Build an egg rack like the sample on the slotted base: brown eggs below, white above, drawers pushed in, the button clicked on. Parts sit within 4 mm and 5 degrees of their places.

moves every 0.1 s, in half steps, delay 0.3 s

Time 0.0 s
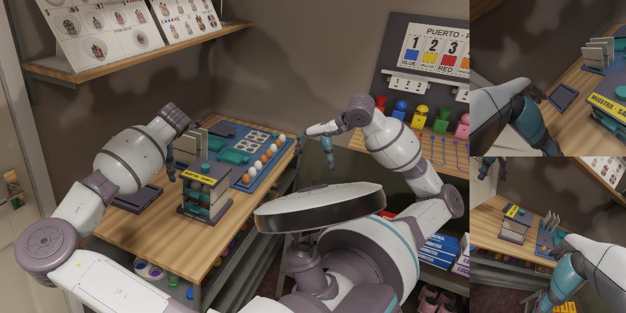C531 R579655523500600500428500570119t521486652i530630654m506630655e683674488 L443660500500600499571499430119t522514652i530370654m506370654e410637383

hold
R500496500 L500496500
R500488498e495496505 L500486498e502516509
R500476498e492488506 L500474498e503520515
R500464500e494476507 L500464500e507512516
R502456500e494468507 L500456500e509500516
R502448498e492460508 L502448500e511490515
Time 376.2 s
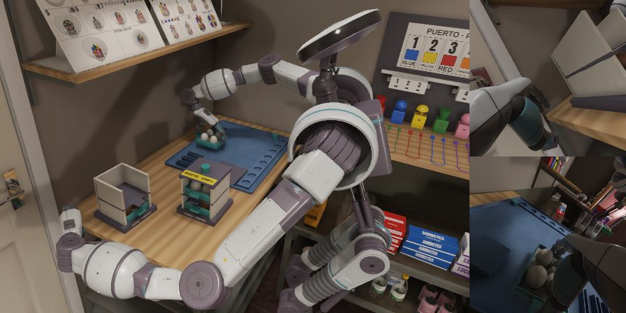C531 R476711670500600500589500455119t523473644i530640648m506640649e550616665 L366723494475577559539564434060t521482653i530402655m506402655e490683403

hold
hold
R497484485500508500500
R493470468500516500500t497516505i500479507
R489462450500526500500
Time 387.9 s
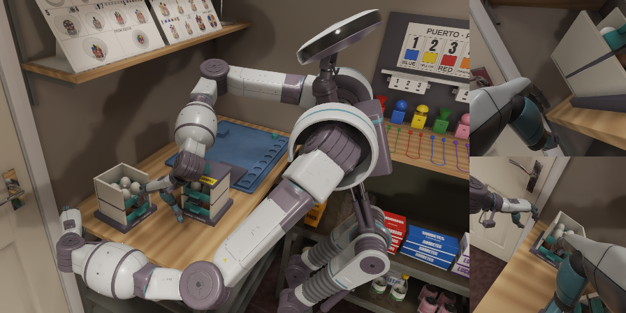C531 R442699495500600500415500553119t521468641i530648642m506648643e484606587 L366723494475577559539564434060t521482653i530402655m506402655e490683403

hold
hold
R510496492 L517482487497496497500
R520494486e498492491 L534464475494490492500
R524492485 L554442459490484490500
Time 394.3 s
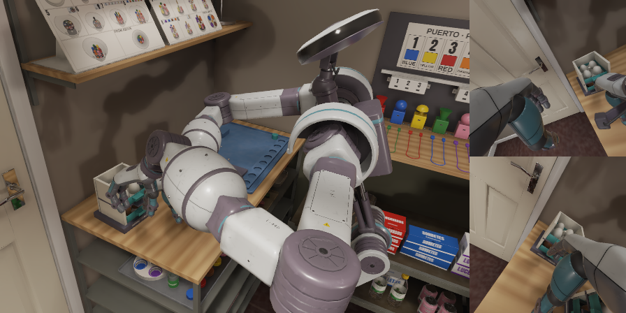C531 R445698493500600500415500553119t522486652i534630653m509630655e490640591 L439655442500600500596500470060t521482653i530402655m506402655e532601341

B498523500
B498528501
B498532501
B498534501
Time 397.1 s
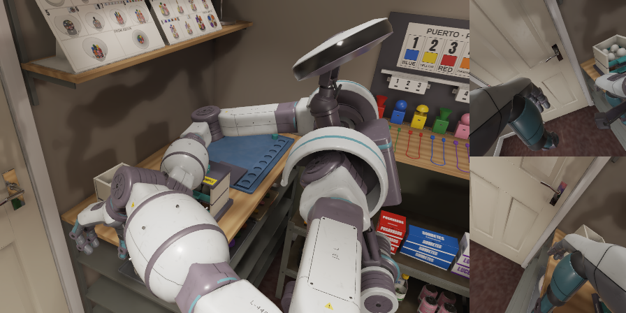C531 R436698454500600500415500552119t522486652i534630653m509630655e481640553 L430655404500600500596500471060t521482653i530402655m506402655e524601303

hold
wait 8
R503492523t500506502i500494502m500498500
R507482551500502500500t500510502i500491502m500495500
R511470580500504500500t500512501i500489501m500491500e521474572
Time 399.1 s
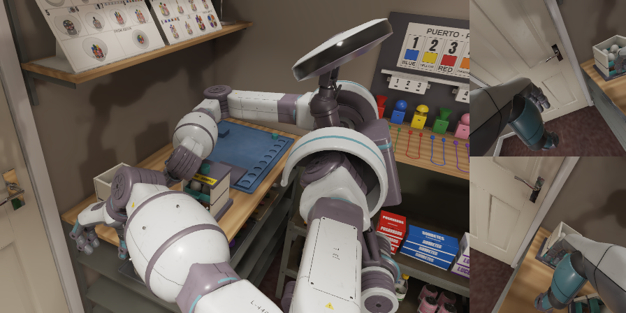C531 R442685490500600500418500557075t521511653i534605655m509608655e494626586 L430655404500600500596500471060t521482653i530402655m506402655e525601302

R527462598500506500500t500509500i500489500m500490500e570474579
R529462599t500509500i500489500m500490500e577474577
R531464599502504498500t500509500i500494500m500489500e580474573
R535468598502504498500t500508500i500495500m500495500e585476568
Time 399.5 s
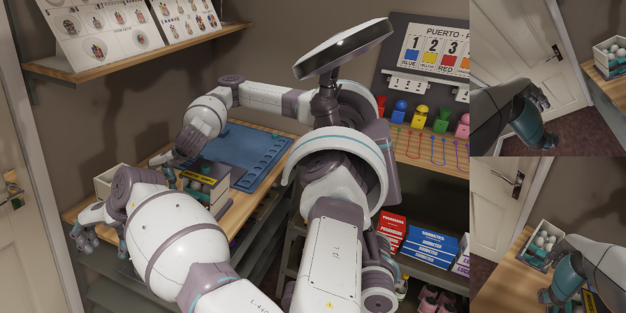C531 R447677511500600500419500559049t521523653i534591655m509594655e508620603 L430655404500600500596500471060t521482653i530402655m506402655e525601303

R538468597500506498500t500503500m500495500e590478565
R540470597500506500500m500498499e597480563
R544478596500506500500t500505499i500496499m500495499e603484560
R548486597t500501500i500499500m500499500e612488556
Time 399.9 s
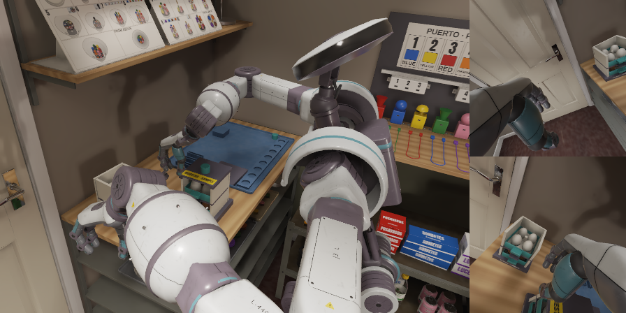C531 R453671529500600500421500561032t521532653i534584655m509585655e526615618 L430654404500600500596500471060t521482653i530402655m506402655e525601303

R552498596500504498500t500501500e614494548
R555514594500506498500i500502500e617502543
R555522590i500501500e619504535
R556530589500504500500e624512530
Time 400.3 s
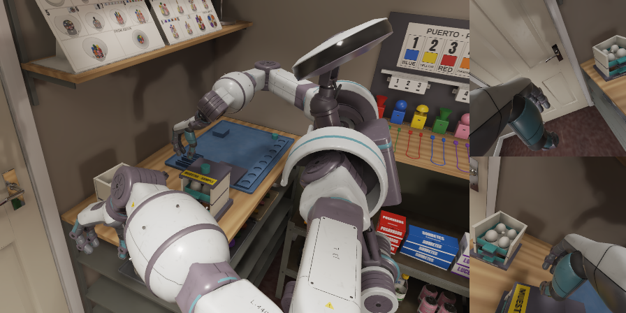C531 R464667551500600500423500564027t521534653i534581655m509582654e549613630 L430655404500600500596500471060t521482653i530402655m506402655e525601303

R559538585500504500500e624518522
R558546579500506500500
R557560572
R555570566502504500500
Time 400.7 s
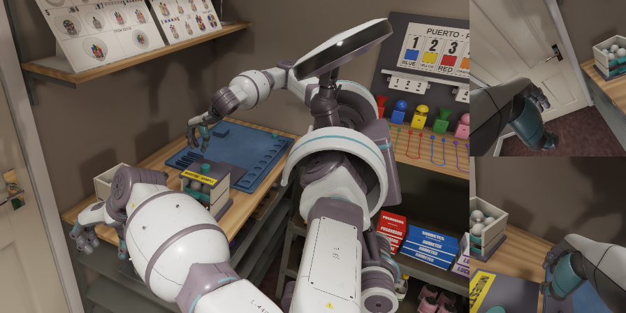C531 R474672567500600500425500566028t521534653i534582655m509582654e575615637 L430655404500600500596500471060t521482653i530402655m506402655e525601303

R553572563502504500500
R552574561500504500500
R552574559
R549568554500502500500
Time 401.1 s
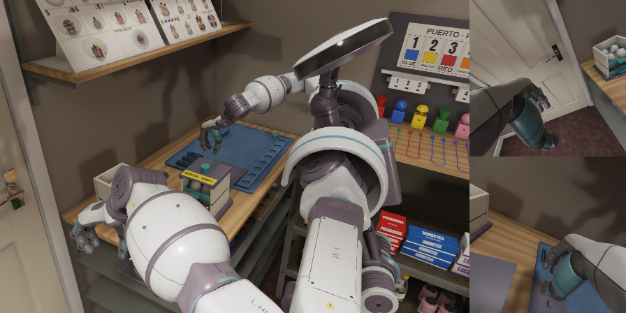C531 R486684582500600500427500569028t521534653i534582655m509582654e596617638 L430655404500600500596500471060t521482653i530402655m506402655e525601303

R543558547500504500500
R529542535
R519530523
R510516510
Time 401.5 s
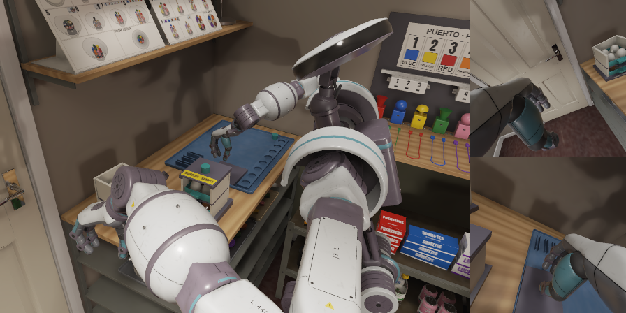C531 R496699594500600500429500570028t521534653i534582655m509582654e611616636 L430655404500600500596500471060t521482653i530402655m506402655e525601303

hold
hold
hold
R502516500502500500500
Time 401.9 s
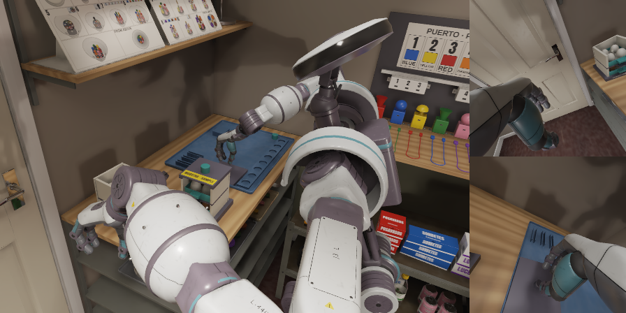C531 R499704598500600500429500571028t521534653i534582655m509582654e614615636 L430655404500600500596500471060t521482653i530402655m506402655e524601303

R504532501
R504542501
R500540500
R500540500
R500536498
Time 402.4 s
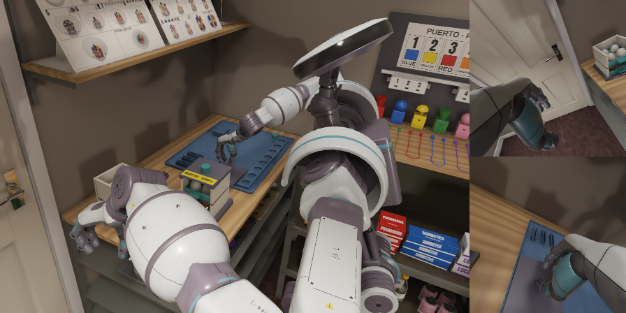C531 R500708599500600501429499571028t521534653i534582655m509582654e613617636 L430655404500600500596500471060t521482653i530402655m506402655e524601303

R502530500
R502524500
R500514500
hold
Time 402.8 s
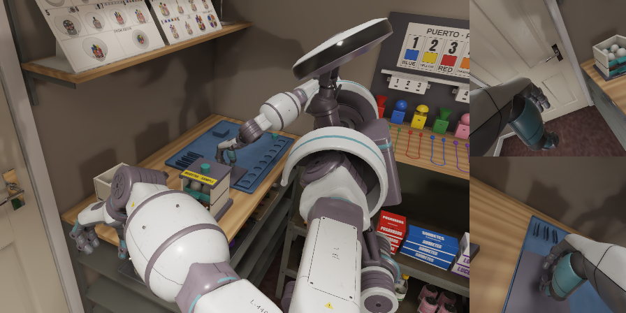C531 R500716598500600501429500571028t521534653i534582655m509582654e610619636 L430655404500600500596500471060t521482653i530402655m506402655e524601303

hold
Rt500504500i500496500m500497500
Rt500505500i500494500m500495500
Rt500505500i500494500
Rt500505500i500494500m500495500
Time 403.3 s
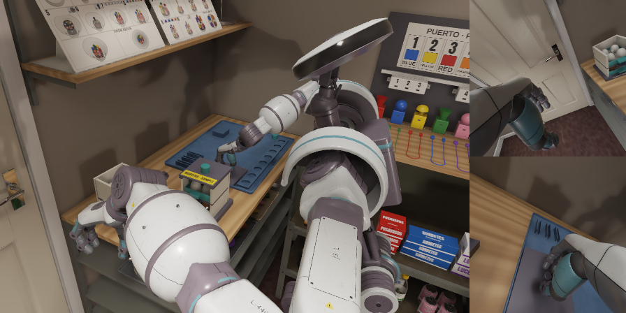C531 R500719598500600501430499571027t521534653i534582655m509582655e610619636 L430655404500600500596500471060t521482653i530402655m506402655e524601303

Rt500505500i500494500m500495500
Rt500505500i500494500m500495500
Rt500503500i500494500m500495500
Rt501504499i499498499m500499499
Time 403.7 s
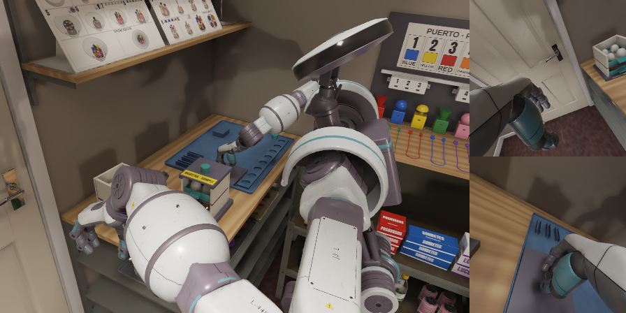C531 R500719598500600501429500571014t521540654i534574655m509575655e610619636 L430655404500600500596500471060t521482653i530402655m506402655e524601303

Rt501510497i499496498m500497498
Rt502516495i498494497m500494497
Rt502516495i499493497m500493497
Rt502516495i498492497m500492497
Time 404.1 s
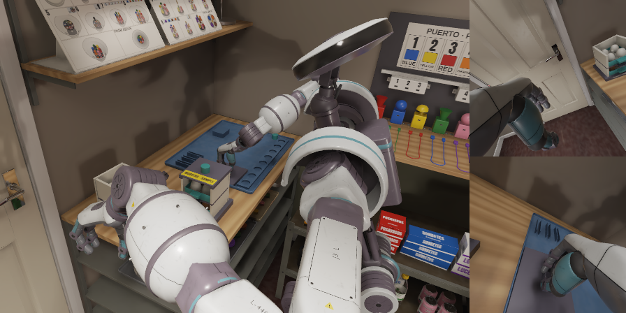C531 R500719598500600501429500571011t521542653i534571655m509574655e610619636 L430655404500600500596500471060t521482653i530402655m506402655e524601303

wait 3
R500490500
R500478500
R500464502
R500458502
R500460500
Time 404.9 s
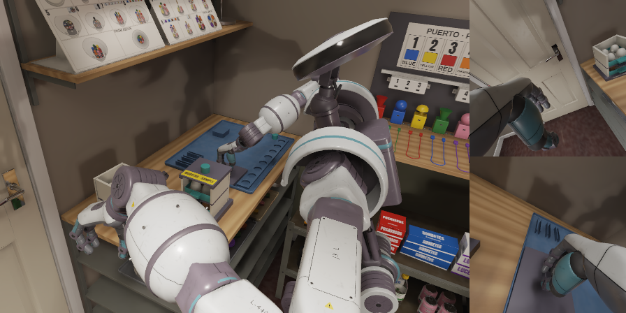C531 R500718598500600501429500571010t521542653i533571654m509573655e610619636 L430655404500600500596500471060t521482653i530402655m506402655e524601303

R498470500
R500486500
R500496500
hold
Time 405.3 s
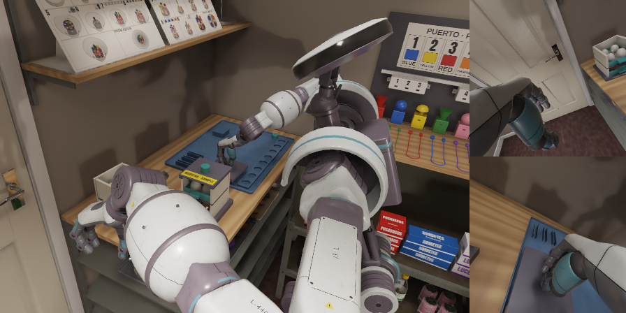C531 R500710598500600501429499571009t521542653i533571655m509573655e613617636 L430655404500600500596500471060t521482653i530402655m506402655e524601303

hold
R488476497500496500500
R475454494500492500500
R456434488500486502500
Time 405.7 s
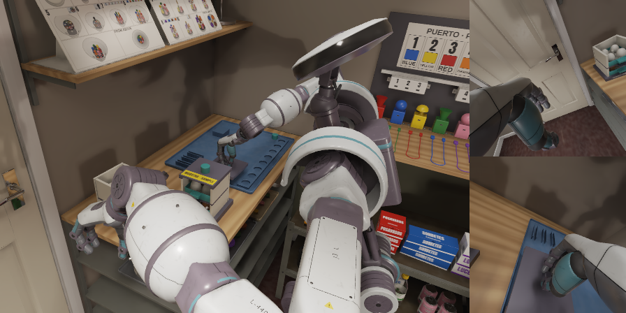C531 R500709599500600501429499571009t521542653i533571655m509573655e613617636 L430655404500600500596500471060t521482653i530402655m506402655e524601303

R442428483500480502500
R435422481500478502500e466490507
R432422483498478500500
R428418482498476502500
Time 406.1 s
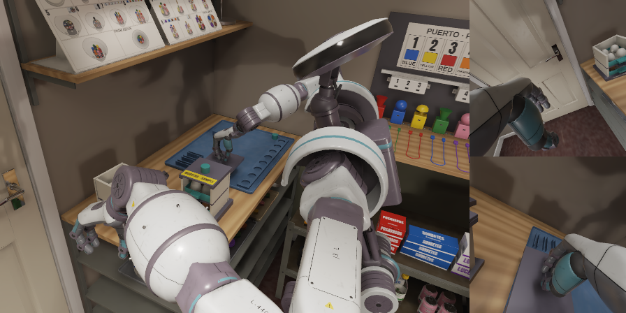C531 R490695596499600501422499562009t521542653i533571655m509573655e611616636 L430655404500600500596500471060t521482653i530402655m506402655e524601303

R429416480498474502500
R435428481498476502500
R431426478498476502500
R426438473500474502500
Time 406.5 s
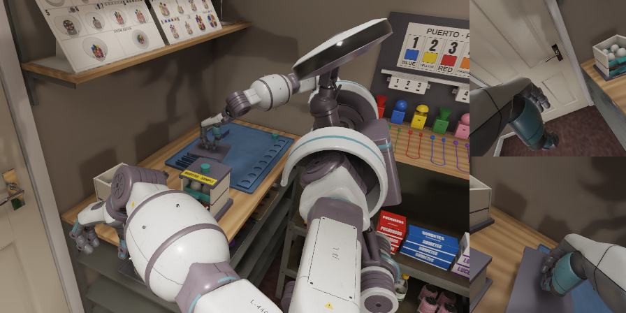C531 R478681592499600499413500550009t521542653i533571655m509573655e602614637 L430655404500600500596500471060t521482653i530402655m506402655e524602303

R422450466499470504500
R417470459497466503500e427494498
R414482452497466503500
R416492446497464503500
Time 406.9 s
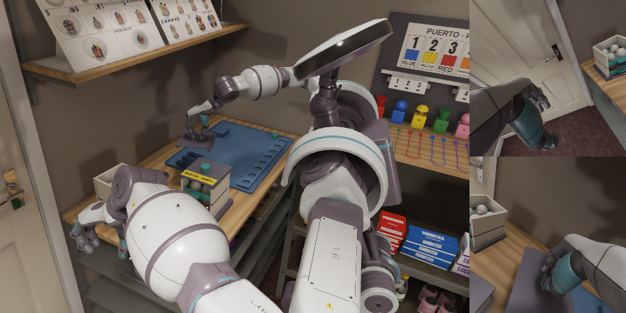C531 R463668587498600498405499532009t521542653i533571655m509573655e589613638 L430655404500600500596500471060t521482653i530402655m506402655e524602303

R417498442498464502500
R419500441498464502500
R422498437497464503500e416502481
R425498434495464503500e420500480
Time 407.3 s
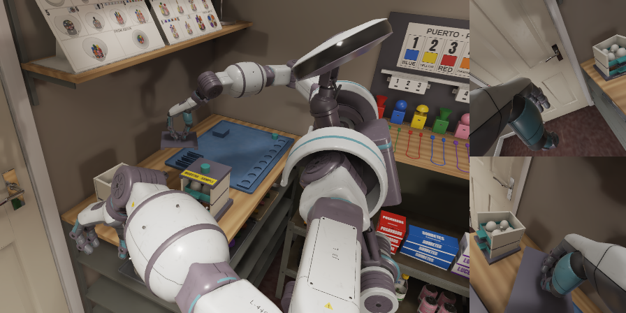C531 R445666576498600496400499507009t521542653i533571655m509573655e571613636 L430655404500600500596500471060t521482653i530402655m506402655e524602303

R428496430495464503500t501515495i499493498m499492496e417504475
R430500427497466503500e416510471
R431498425497466503500e415508466
R433498423497464503500e416508463
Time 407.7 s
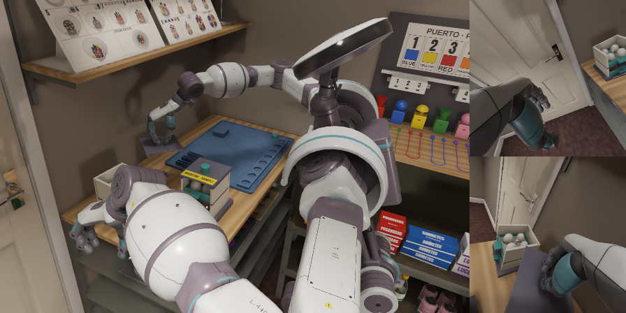C531 R429666562499600493402498480009t521542653i534571655m509573655e553614632 L430655404500600500596500471060t521482653i530402655m506402655e524602303

R438498422497464503500e417512459
R440496419497466503500e418512455
R445500418497468503500e419514451
R450502421497470503500e425516450
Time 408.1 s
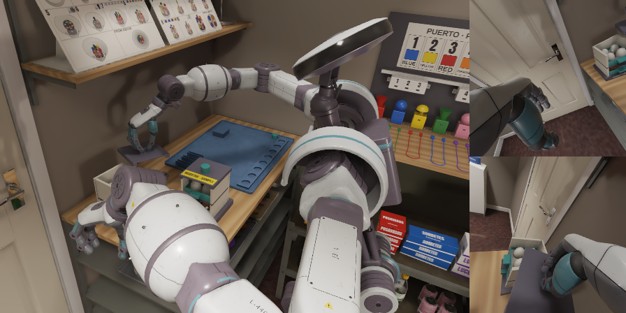C531 R415665546499600491410496456009t521542653i534571655m509573654e535615624 L430655404500600500596500471060t521482653i530402655m506402655e524601303

R456502431498474502500e435516452
R470510452498480502500e455516465
R483514474498488502500
R494510492
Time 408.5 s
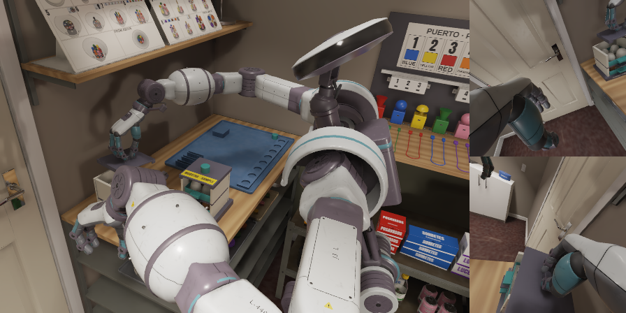C531 R405665529501599489422494437009t521542653i534571655m509573654e519619613 L430655404500600500596500471060t521482653i530402655m506402655e524602303

hold
hold
hold
R504504501498498498500
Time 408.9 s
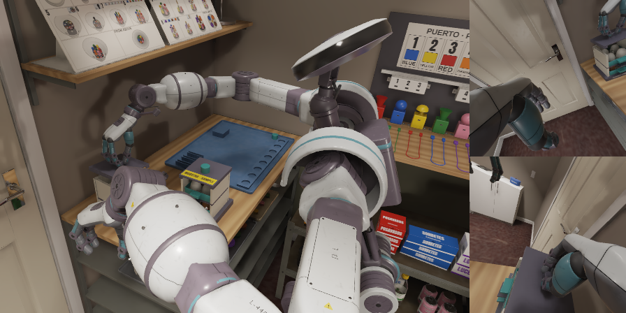C531 R402667526501599488426493433009t521542653i534571655m509573654e516620610 L430655404500600500596500471060t521482653i530402655m506402655e524601303

R505510503495496495500
R505514505
R502516502
R500516500
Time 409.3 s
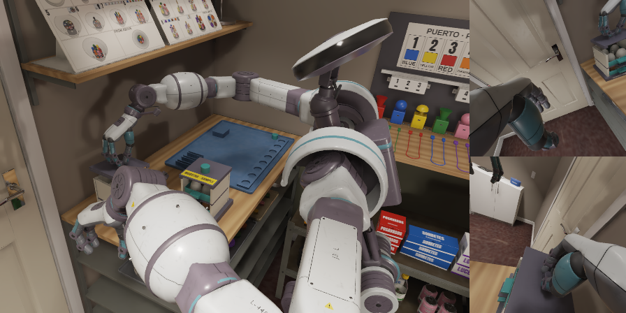C531 R403668526502599487427493432009t521542653i534571655m509573654e516621610 L430655403500600500596500471060t521482653i530402655m506402655e524601303

R500516498
R501510494
R502504490
R503502488502500500500
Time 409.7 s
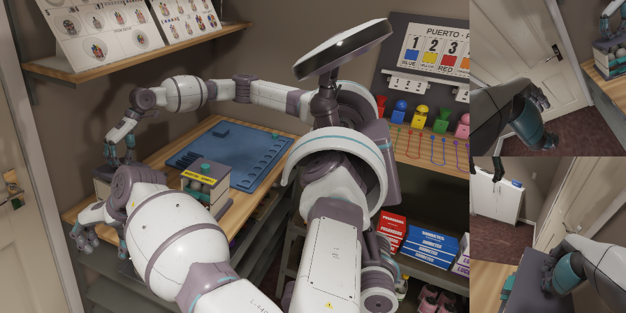C531 R403672526503599486427493432009t521542653i534571655m509573654e516624610 L430655404500600500596500471060t521482653i530402655m506402655e524601303

R503504488504500501500
R503508488510500502500
R502512490514500503500
R502514490516500504500e491480494
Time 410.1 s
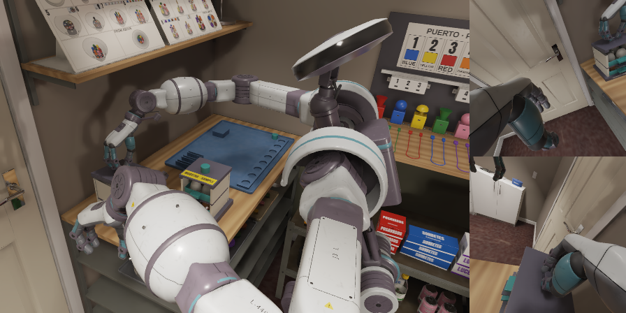C531 R404673524503599488427494432009t521542653i534571655m509573654e515624610 L430655404500600500596500471060t521482653i530402655m506402655e524601303

R502512492513500505500
R501508496509500504500
R502508500
R502504502502500500500t500515496
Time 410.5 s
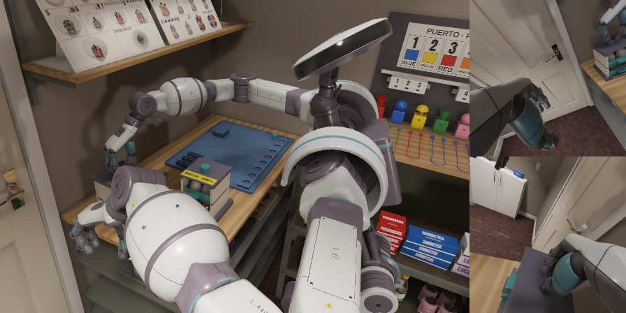C531 R404676523500600498427498432009t522542653i534571655m509573654e514621609 L430654404500600500596500471060t521482653i530402655m506402655e524601303

R501502504
R500502502
hold
hold
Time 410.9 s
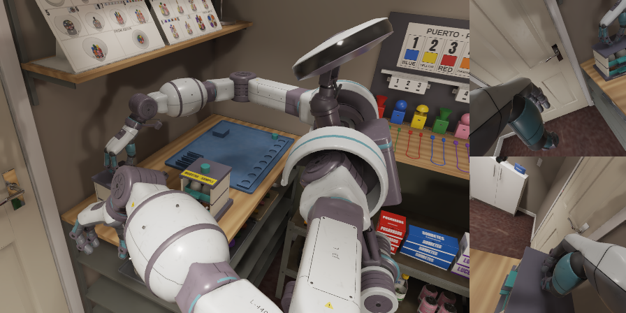C531 R404677523500600500427500432009t521542653i534571655m509573654e514621609 L430655404500600500596500471060t521482653i530402655m506402655e524601303

hold
Rt500511496i499494498m500494497
Rt500504499i500498499m500498499
Rt500499500i500501500m500501500
hold
Rt500499500i500501500m500501500
Rt500499500i500501500m500501500
Rt500497500i500503500m500503500
Rt500493500i500509500m500507500
Rt500488500i499511500m500511500
Rt500487500i499509500
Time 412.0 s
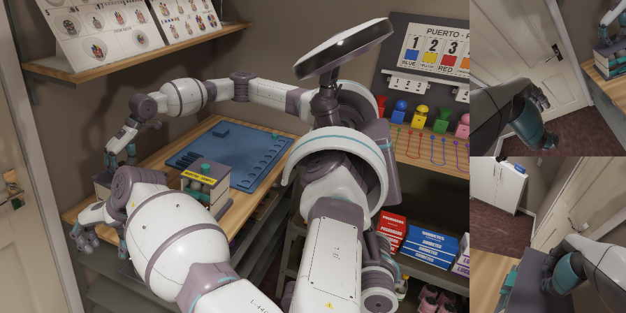C531 R404677523500600500427500432013t521541653i534573655m509575655e514621608 L430655404500600500596500471060t521482653i530402655m506402655e524601303

Rt500489500m500504500
Rt500493500i500502500
R500498500
R500476500t501499500
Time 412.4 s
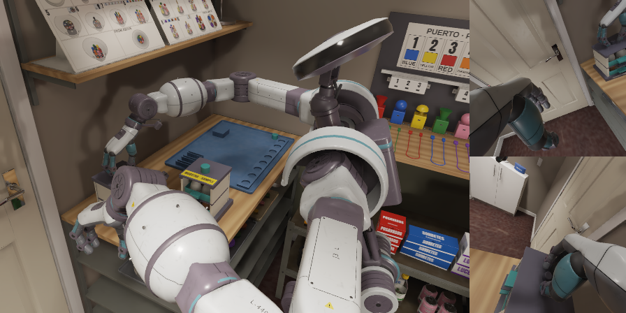C531 R404677523500600500427500432035t521529653i533584655m509586655e514621608 L430655404500600500596500471060t521482653i530402655m506402655e524601303

R503452505500502500500i500504500m500503500
R519440523500508500500t500499500i500507500m500506500
R541450544500516500500t500497500i500508500m500508500e548466542
R561474565500524500500e572474555
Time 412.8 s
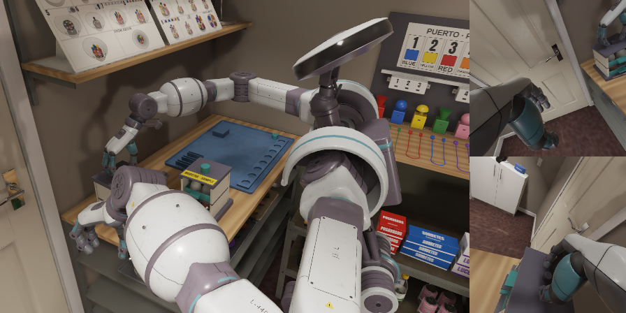C531 R404673523500600500427499432041t522525653i533586655m509586654e514619609 L430655404500600500596500471060t521482653i530402655m506402655e524601303

R571498577500528500500e583488558
R574514580498528498500e593498558
R572520580498528498500e593500552
R571520577500528498500e592500545
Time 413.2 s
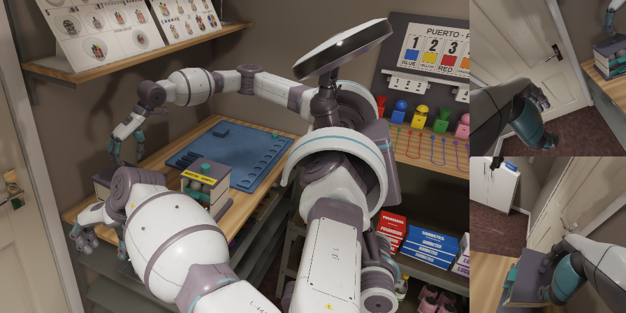C531 R413666533499600500419499442051t521523653i533594655m509594655e528614619 L430655403500600500596500471060t521482653i530402655m506402655e525601303

R571520577500528498500e595502542
R573520576500528498500e592502535
R573520578500528498500e595502532
R573520578500530500500e595502526
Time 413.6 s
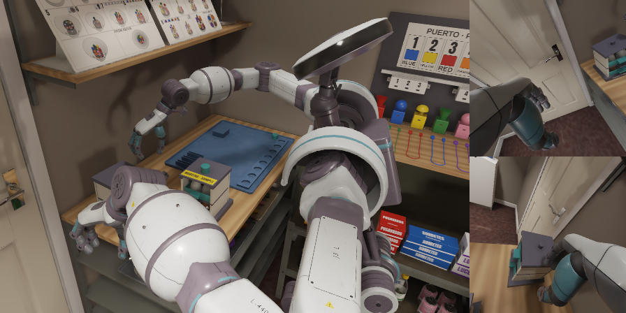C531 R428670550500600500408500460052t521522653i533594655m509594655e547614629 L430655404500600500596500471060t521482653i530402655m506402655e525601303

R573522578500530500500e596502522
R571522577502528498500e596500520
R571520577502528498500e591500512
R571518577500528498500e592498509
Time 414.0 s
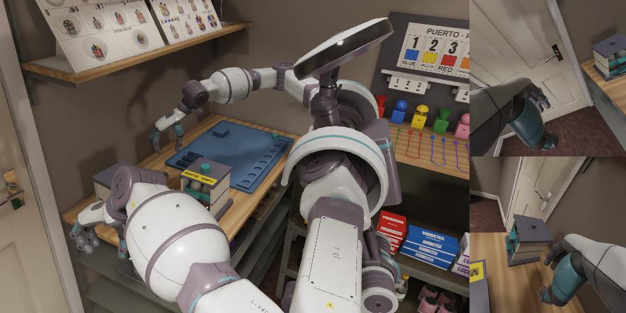C531 R443674566499600499402499481052t522522653i533594655m509594655e568615635 L430655404500600500596500471060t521482653i530402655m506402655e525601303

R572520580500530500500e595494505
R572524580502530498500
R571518577502528498500
R571518577500528498500
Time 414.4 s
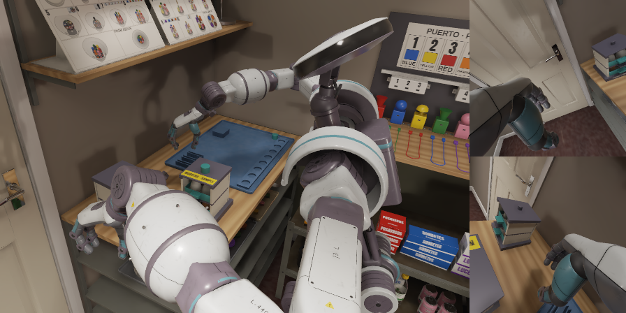C531 R458678583500600500400500501052t522522653i533594655m509594655e589614638 L430654404500600500596500471060t521482653i530402655m506402655e525601303

R573522578500530500500
R573522578502530500500
R573520578502528498500
R571520577500528498500
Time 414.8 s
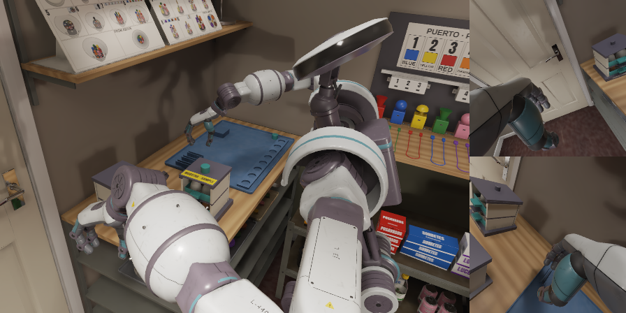C531 R473683599500600500403500523052t521522653i533594655m509594655e608613637 L430655404500600500596500471060t521482653i530402655m506402655e525601303

R571520577500530498500
R573520578502530500500
R572520580502528500500e570488479
R573520578500528500500e563492477
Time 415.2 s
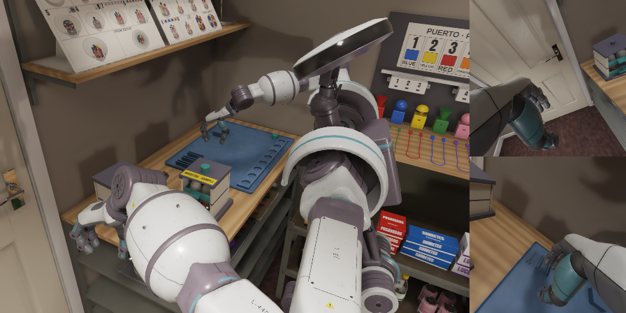C531 R488687615500600500409500543052t522522653i533594655m509594655e624610633 L430655404500600500596500471060t521482653i530402655m506402655e525601303

R571520577500528500500e561492477
R573522578500528500500
R573522578502530498500
R573518578502530498500
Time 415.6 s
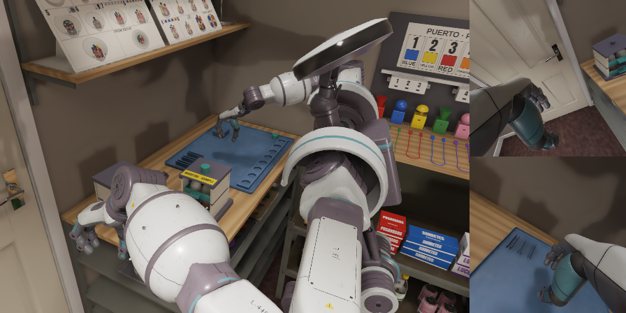C531 R503691632500600501420499560052t522522653i533594655m509594655e638608628 L430654404500600500596500471060t521482653i530402655m506402655e525601303

R571520577500528500500e537492480
R573522578500528500500e537496480
R573522578500528500500e535494481
R573520578502528500500e526494483
